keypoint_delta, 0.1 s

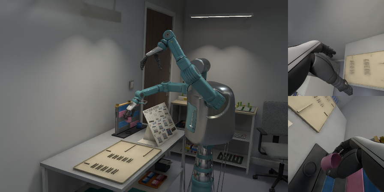R -108 599 2143, -16 98 13, -64 0 -76, 42, tips 15 20 125, 24 77 125, 3 78 124. L 50 125 1618, 0 100 0, 99 0 14, 96, tips 15 12 123, 21 -106 124, 4 -106 125. Base. Camera 750, 1 18 98, 100 -4 0

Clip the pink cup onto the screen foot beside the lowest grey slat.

R500544500491501489509501511t500512498i499495499m500495499 L500500500 B500500500
